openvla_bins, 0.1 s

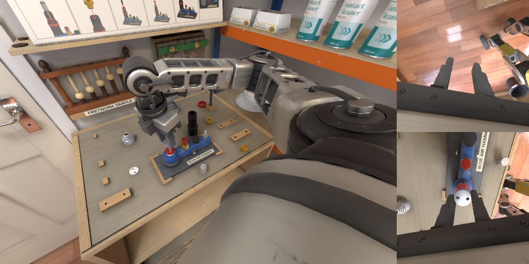R -92 25 463, 9 64 77, 80 42 -44, 29. L -407 263 63, 0 72 70, 100 -4 5, 35. Base. Head -49 44. Camera 472, 0 -72 -69

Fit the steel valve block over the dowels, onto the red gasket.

128 128 129 128 128 128 48 128 128 128 128 128 128 81 128 128 128 128 128
